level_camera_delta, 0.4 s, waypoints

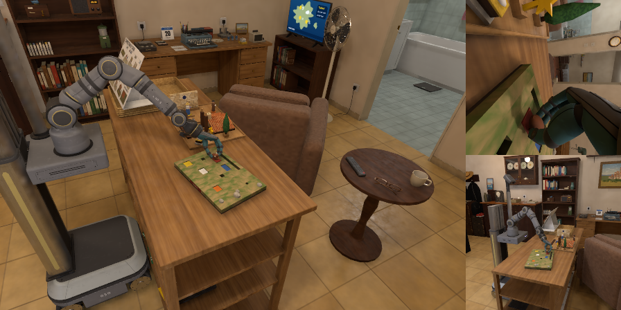R -50 709 999, 31 80 -52, 88 -4 48, 18, tips 13 23 104, 17 53 105, 3 53 105. Base. Camera 752, 2 58 82, 100 -4 0

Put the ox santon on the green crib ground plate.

R500501499500500500506t500497499i500504500m500504500 B500500500
